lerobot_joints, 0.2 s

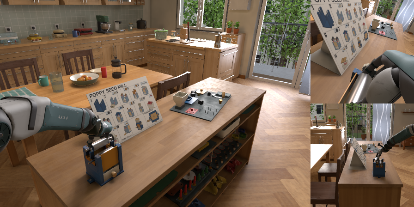R joints 54 71 50 15 40, 558 -635 959, 44 5 -90, 9 -100 -1, 46, tips 17 6 124, 15 88 125, 6 45 62. Torso joints 739. Base. Camera -146 -271 1474, 65 -64 -42, -70 -72 1
{"j1.pos": 54.3, "j2.pos": 71.5, "j3.pos": 50.0, "j4.pos": 14.7, "j5.pos": 39.7, "grip.pos": 48, "thumb_x.pos": 16.6, "thumb_y.pos": 5.8, "thumb_z.pos": 124.5, "index_x.pos": 14.6, "index_y.pos": 88.5, "index_z.pos": 125.2, "middle_x.pos": 6.1, "middle_y.pos": 45.2, "middle_z.pos": 62.3, "t1.pos": 738.6, "forward.pos": 0.0, "left.pos": 0.0, "turn_left.pos": 0.0}

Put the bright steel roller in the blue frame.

{"j1.pos": 54.4, "j2.pos": 72.2, "j3.pos": 50.4, "j4.pos": 13.5, "j5.pos": 39.6, "grip.pos": 33, "thumb_x.pos": 18.1, "thumb_y.pos": 32.5, "thumb_z.pos": 121.5, "index_x.pos": 16.5, "index_y.pos": 62.5, "index_z.pos": 122.5, "middle_x.pos": 6.2, "middle_y.pos": 45.2, "middle_z.pos": 62.2, "t1.pos": 738.8, "forward.pos": 0.0, "left.pos": 0.0, "turn_left.pos": 0.0}
